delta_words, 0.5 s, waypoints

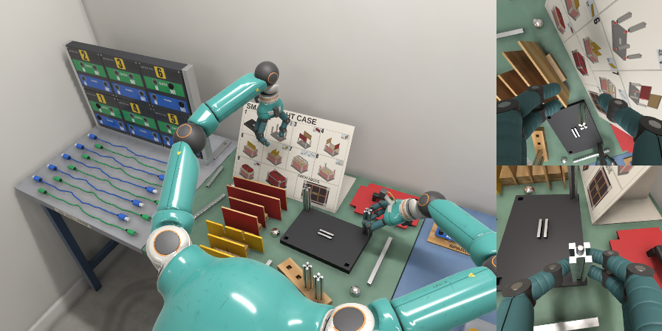R 245 1033 906, -56 68 47, 59 -6 80, 16, tips 0 -17 145, 12 17 147, -12 16 146. L -22 874 1152, 0 100 0, 87 0 50, 45, tips 0 32 145, 12 -30 146, -12 -30 146. Base. Camera 1124, -8 65 76, 99 12 0

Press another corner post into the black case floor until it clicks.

R up 3 near 2 tipaway 0 open 17t500491500i500508500m500508500 L right 0 cw 1 open 1t500500500i500500500m500500500 B500500500
